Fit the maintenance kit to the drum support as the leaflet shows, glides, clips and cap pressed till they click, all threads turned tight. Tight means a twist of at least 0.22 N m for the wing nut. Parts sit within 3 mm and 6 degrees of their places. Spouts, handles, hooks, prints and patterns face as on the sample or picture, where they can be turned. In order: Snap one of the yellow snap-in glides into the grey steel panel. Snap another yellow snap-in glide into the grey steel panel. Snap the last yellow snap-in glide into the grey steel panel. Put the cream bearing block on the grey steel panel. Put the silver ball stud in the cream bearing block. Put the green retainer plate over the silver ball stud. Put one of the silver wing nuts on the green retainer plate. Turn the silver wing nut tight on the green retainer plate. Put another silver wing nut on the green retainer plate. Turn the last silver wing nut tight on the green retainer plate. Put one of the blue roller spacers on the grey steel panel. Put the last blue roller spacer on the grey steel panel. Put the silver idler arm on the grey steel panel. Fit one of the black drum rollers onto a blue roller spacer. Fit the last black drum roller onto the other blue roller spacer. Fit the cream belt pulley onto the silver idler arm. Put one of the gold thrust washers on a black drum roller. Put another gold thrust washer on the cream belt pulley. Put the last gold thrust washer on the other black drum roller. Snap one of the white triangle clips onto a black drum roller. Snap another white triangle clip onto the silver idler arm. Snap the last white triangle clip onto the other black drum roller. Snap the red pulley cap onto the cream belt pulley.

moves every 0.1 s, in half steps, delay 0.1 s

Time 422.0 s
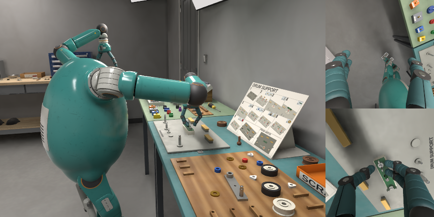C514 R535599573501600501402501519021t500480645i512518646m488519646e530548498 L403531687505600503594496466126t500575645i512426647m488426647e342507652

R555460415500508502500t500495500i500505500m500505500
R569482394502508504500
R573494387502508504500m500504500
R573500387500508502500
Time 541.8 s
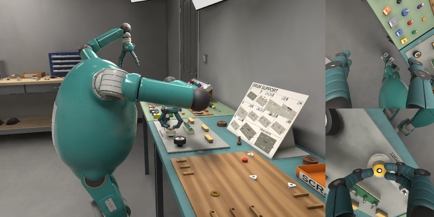C514 R507606567500600502412499548021t500479629i512517631m488517631e533553496 L442531689506600502586496450126t500575645i512426647m488426647e376508666

R500510500
R500512500
R500512500
R500500500
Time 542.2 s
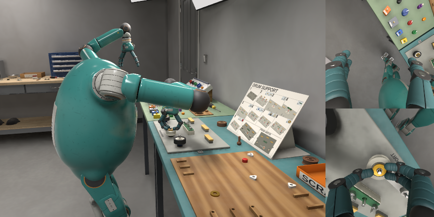C514 R507607567500600502412499548021t500479629i512517631m488517631e533554496 L442531689506600502586496450126t500575645i512426647m488426647e376508666

hold
hold
Rm500492496
hold
hold
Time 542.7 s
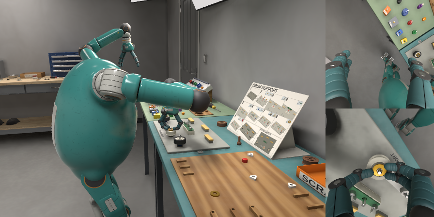C514 R507607567500600502412499548021t500479629i512517631m488517631e533554496 L442531689506600502586496450126t500575645i512426647m488426647e376508666

Rt500507497m500493496
Rt500503498i500497498m500496498
Rt500499500i500501500m500501500
Rt500498500i500502500m500502500
Rt500497500i500504500m500504500
Rt500495500i500506500m500507500
Rt500495501i500508500m500508500
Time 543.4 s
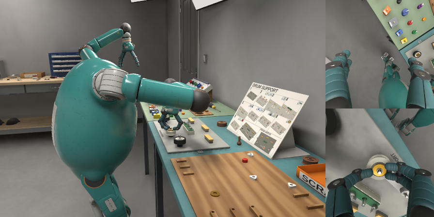C514 R507607567500600502412499548024t500478629i512519631m488519631e533554496 L442531689506600502586496450126t500575645i512426647m488426647e376508666

hold
Rt500498500m500503499
hold
hold
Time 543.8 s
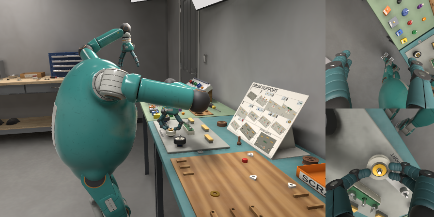C514 R507607567500600502412499548036t500473629i512526631m488526631e533554496 L442531689506600502586496450126t500575645i512426647m488426647e376508666

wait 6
R502478500
R502446496
R512430473
R529436437
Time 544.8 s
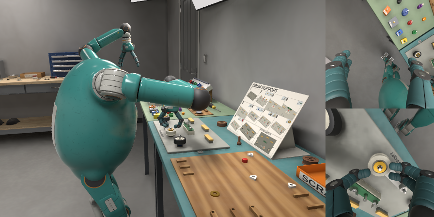C514 R508602567500600502412499548036t500473629i512526631m488526630e533551496 L442531689506600502586496450126t500575645i512426647m488426647e376508666

R544454406
R553480387
R556498381
R554502381498500500500
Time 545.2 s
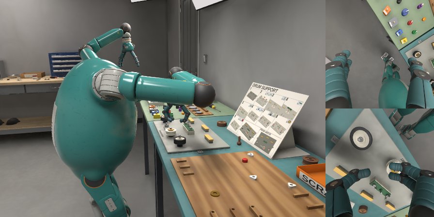C514 R516592549500600503412499548037t500473629i512526631m488526630e534545475 L442531689506600502586496450126t500575645i512426647m488426647e376508666

R554500383
R556500383
R552500381
R546500378
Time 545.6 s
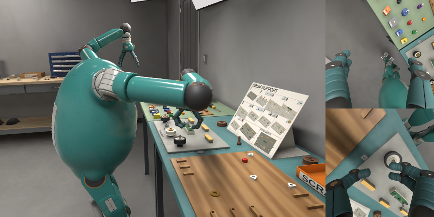C514 R527592523500600502412499548037t500473629i512526631m488526630e524540447 L442531689506600502586496450126t500575645i512426647m488426647e376508666

R535500375498500500500
R523502374
R515500372
R511500369
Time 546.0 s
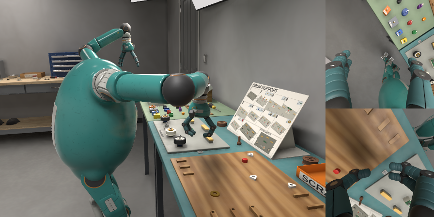C514 R535592496499600502412498548037t500473629i512526631m488526630e507529426 L442531689506600502586496450126t500575645i512426647m488426647e376508666

R509500369
R509500371
R509500369498500500500
R509500371
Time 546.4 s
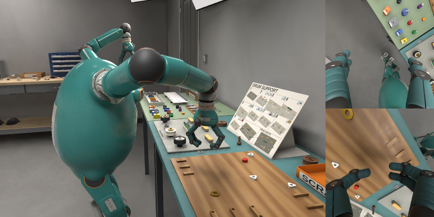C514 R537592468499600502412498548037t500473629i512526631m488526630e487511417 L442531689506600502586496450126t500575645i512426647m488426647e376508666

R509508373e456462500
R509520375
R508544403
R503572444498500500500
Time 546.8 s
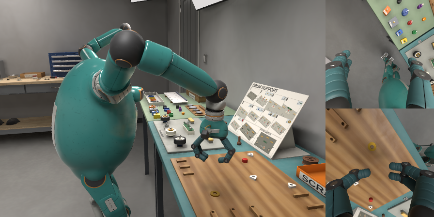C514 R538594440499600501412498548037t500473629i512526631m488526630e476502417 L442531689506600502586496450126t500575645i512426647m488426647e376508666

R502576478
R501558494
R500532500
R498514502
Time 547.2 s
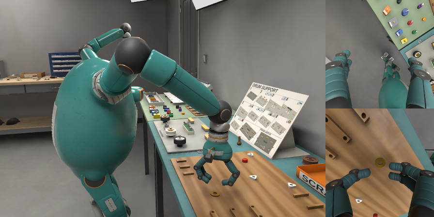C514 R539608432499600501412498548037t500473629i512526631m488526630e481507416 L442531689505600502586496450126t500575645i512426647m488426647e376508666

hold
hold
hold
R500522500
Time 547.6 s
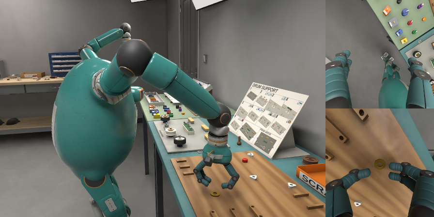C514 R539610433499600501412499548037t500473629i512526631m488526630e481508416 L442531689506600502586496450126t500575645i512426647m488426647e376508666

R498542498
R498542498
R500528500
R500514500
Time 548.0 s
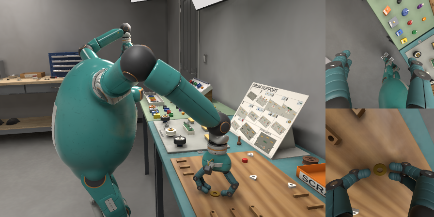C514 R539617432499600501412498548037t500473629i512526631m488526630e483511416 L442531689506600502586496450126t500575645i512426647m488426647e376508666

hold
Rt500500501
hold
Rt500506501i500496501m500496501
Rt500505501
Ri500495500m500495500
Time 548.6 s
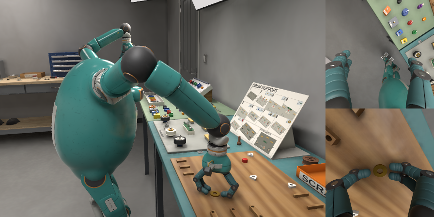C514 R539618432499600500412499548036t500473629i512526630m488525630e484512416 L442531690506600502586496450126t500575645i512426647m488426647e376508666

Rt500502500i500495500m500495500
Rt500502500i500495500m500495500
Ri500495500m500495500
Rt500502500i500495500m500495500
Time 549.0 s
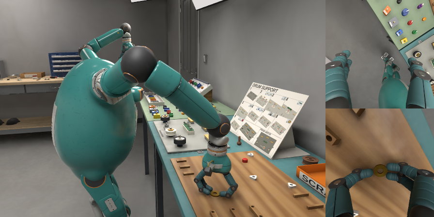C514 R539618432499600500412499548025t500478629i512520630m488520630e484512416 L442531690505600502586496450126t500575645i512426647m488426647e376508666

Rt500500501i500496501m500500501
Rt500498500i500496500m500501500
Rt500501500i500499500m500499500
Rt500504499i500497499m500497499
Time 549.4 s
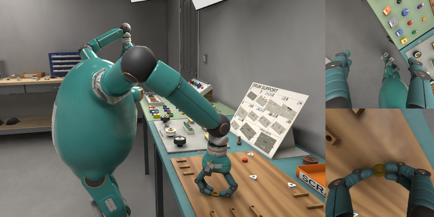C514 R539618432499600500412499548023t500478629i512516630m488518630e484512416 L441531690506600502586496450126t500575645i512426647m488426647e376508666

Rt500507498i500496498m500494498
Rt500507497i500495497
Rt500508497i500494497m500493497
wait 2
R500490500
R500476500
R502454500
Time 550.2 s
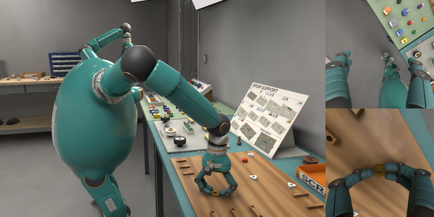C514 R539616432499600501412499548021t500479629i512517630m488517630e484512416 L442531689505600502586496450126t500575645i512426647m488426647e376508666

R500432502
R499410514
R497402532
R496426569
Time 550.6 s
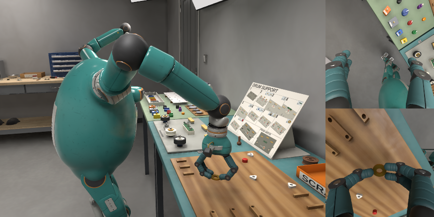C514 R539600434499600500412499548021t500479629i512517630m488517630e479504417 L442531689506600502586496450126t500575645i512426647m488426647e376508666

R495464601500500502500
R494488619
R493498623
R491500625
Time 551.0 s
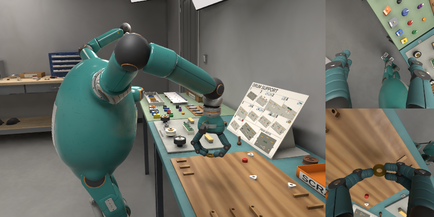C514 R538593456499600500412499548021t500479629i512517630m488517630e480504417 L442531689505600502586496450126t500575645i512426647m488426647e376508666

R493500623
R493500623e582580523 Le500500500
R493500623
R491500623
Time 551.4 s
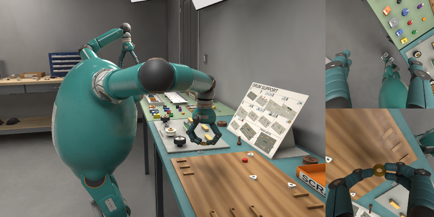C514 R536593483499600500412499548021t500479629i512517630m488517630e495520419 L442531689506600502586496450126t500575645i512426647m488426647e376508666

R484502622
R472502619
R458500616
R445500609
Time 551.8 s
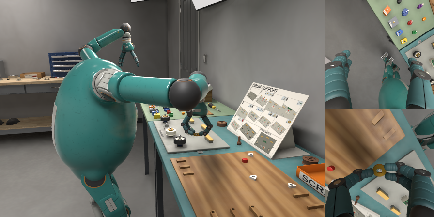C514 R532593509499600500413499548021t500479629i512517630m488517630e514536433 L442531689505600502586497450126t500575645i512426647m488426647e376508666

R439504604e558532595
R441516589
R454526568
R473534538502500502500
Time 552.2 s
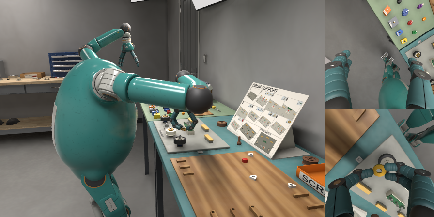C514 R520595530499600500413499548021t500479629i512517630m488517630e527544453 L442531690505600502586496450126t500575645i512426647m488426647e376508666

R489534515
R498522502
hold
hold
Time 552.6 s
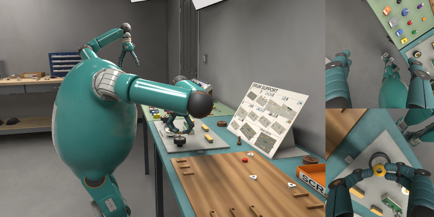C514 R517600533499600501413498548021t500479629i512517630m488517630e529549459 L442531689506600502586496450126t500575645i512426647m488426647e376508666

hold
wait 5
R500502500498500498500
R498506500497500494500
R496506500497500490500
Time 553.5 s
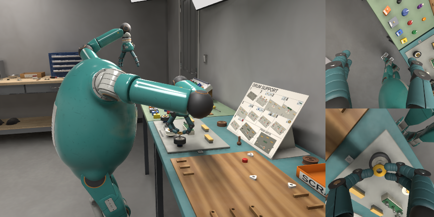C514 R518601533500600500413500548021t500479629i512517630m488517630e529549459 L442531689506600502586496450126t500575645i512426647m488426647e376508666

R496506498497500490500
R496508500497500492500
R498510500
R500510500
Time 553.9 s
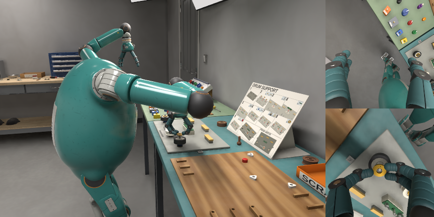C514 R517602533506600498413506548021t500479629i512517630m488517630e529550461 L442531689506600502586496450126t500575645i512426647m488426647e376508666

R500510500
R500510500
R500510500
R500510500
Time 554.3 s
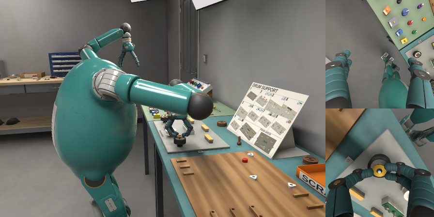C514 R517605533506600498413506548021t500479629i512517630m488517630e529551461 L442531689506600502586496450126t500575645i512426647m488426647e376508666

R500512500
R500512500
R500512500
R500500500
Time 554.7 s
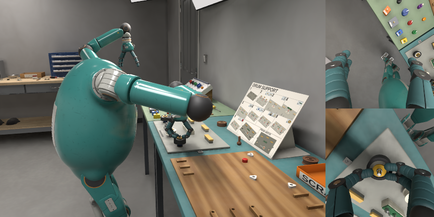C514 R517607533506600498413506548021t500479629i512517630m488517630e529552461 L442531689506600502586496450126t500575645i512426647m488426647e376508666

hold
hold
hold
Rt500508495i500494498m500494498
hold
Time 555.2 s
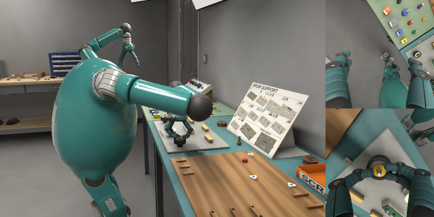C514 R517607533506600498413506548021t500479629i512517630m488517630e529552461 L442531689505600502586496450126t500575645i512426647m488426647e376508666

Rt500507496i500495498m500495498
Rt500503499i500498499m500498499
Rt500499501i500500499m500500499
Rt500498500i500502500m500502500
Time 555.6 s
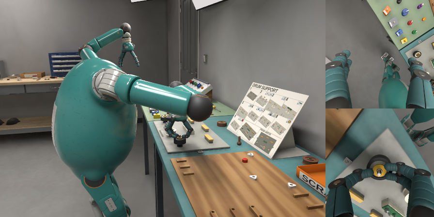C514 R517607533506600498413506548021t500479629i512517630m488518631e529552461 L442531689506600502586496450126t500575645i512426647m488426647e376508666

Rt500496500i500504500m500504500
Rt500495500i500505500m500505500
Rt500495500i500508500m500507500
hold
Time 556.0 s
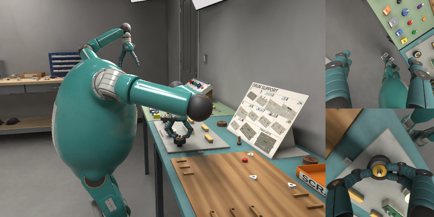C514 R517607533506600498413506548027t500476629i512519630m488520630e529552461 L442531689506600502586496450126t500575645i512426647m488426647e376508666

hold
Ri500503501
hold
Ri500502501
hold
Ri500502501
Rt500501500
hold
R500498498
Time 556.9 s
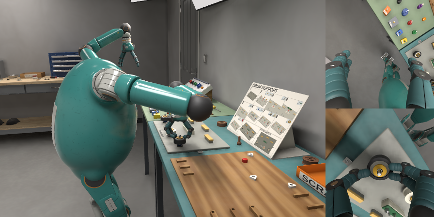C514 R517607533506600498413506548036t500473629i512525630m488526630e529552461 L442531689506600502586496450126t500575645i512426647m488426647e376508666

R502476498
R505446494i500502501
R525434470500498500500i500500501
R549444440t500502501i500497500m500498501
